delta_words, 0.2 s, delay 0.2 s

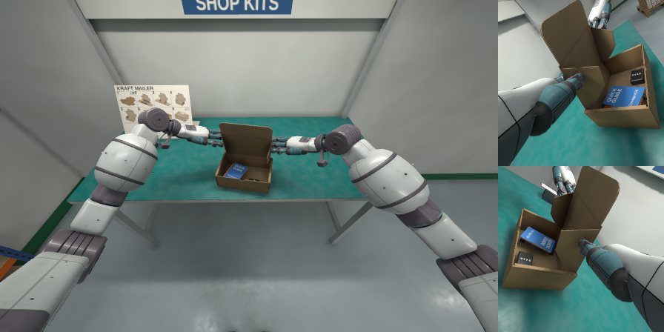R 185 538 518, -7 98 17, -73 -17 66, 34, tips 71 129 92, 37 175 122, 6 190 126. L -201 530 576, 11 98 15, -89 16 -42, 35, tips 73 -128 92, 37 -177 119, 6 -189 126. Base. Head 0 48. Camera 1456, 0 74 67, 100 0 0

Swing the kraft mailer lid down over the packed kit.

R left 2 down 4 near 5 tipaway 2 tipright 1 open 1t502499500i500503496 L left 1 down 2 near 1 tipaway 2 open 1t500500500m500500501 B500500500 E500499
